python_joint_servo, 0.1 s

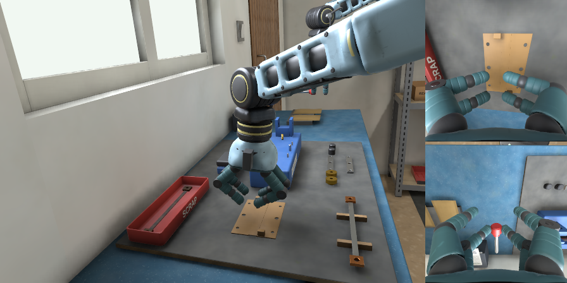R joints 124 36 -127 101 -66 71 128, 483 -162 165, 0 0 -100, -24 97 0, 57, tips 19 -37 131, 19 37 131, -19 16 131, -19 -16 131. L joints 97 81 -114 105 -98 68 -141, 446 420 45, 10 3 -99, -97 -24 -11, 18, tips 18 17 109, 19 -17 109, -19 -17 109, -19 17 109. Torso joints 681. Base. Camera 195 865 336, 56 -77 -30, -82 -56 -10
right.servo_j([2.156, 0.636, -2.217, 1.769, -1.149, 1.234, 2.238])
right.gripper.move(0.057)
right.move_thumb(0.019, -0.037, 0.131)
right.move_index(0.019, 0.037, 0.131)
right.move_middle(-0.019, 0.016, 0.131)
right.move_ring(-0.019, -0.016, 0.131)
left.servo_j([1.698, 1.421, -1.991, 1.838, -1.711, 1.194, -2.455])
left.gripper.move(0.018)
left.move_thumb(0.018, 0.017, 0.109)
left.move_index(0.019, -0.017, 0.109)
left.move_middle(-0.019, -0.017, 0.109)
left.move_ring(-0.019, 0.017, 0.109)
torso.move(0.681)
base.move(0.000, 0.000, 0.000)

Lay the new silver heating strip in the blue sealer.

right.servo_j([2.157, 0.636, -2.218, 1.770, -1.151, 1.233, 2.239])
right.gripper.move(0.058)
right.move_middle(-0.019, -0.001, 0.124)
right.move_ring(-0.019, 0.001, 0.124)
left.servo_j([1.675, 1.605, -1.988, 2.078, -1.785, 1.253, -2.391])
left.move_thumb(0.018, 0.017, 0.108)
